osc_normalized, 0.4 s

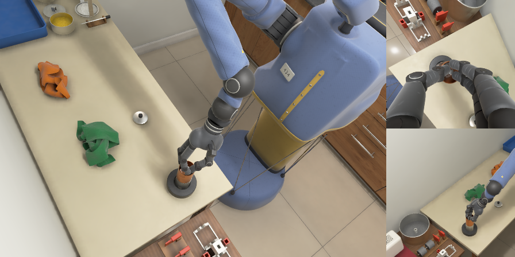R 674 48 175, 40 14 -90, 77 -58 25, 0, tips 0 -12 176, 15 6 176, -15 14 178. Base. Camera 1045 311 1113, -42 -34 -84, -81 57 17

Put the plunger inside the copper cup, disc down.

[-0.002, 0.001, 0.057, 0.000, 0.000, 0.000, 1.00, 0.000, -0.032, 0.013, 0.000, 0.000, 0.000, 0.000, 0.037, 0.012, 0.000, 0.000, 0.000]
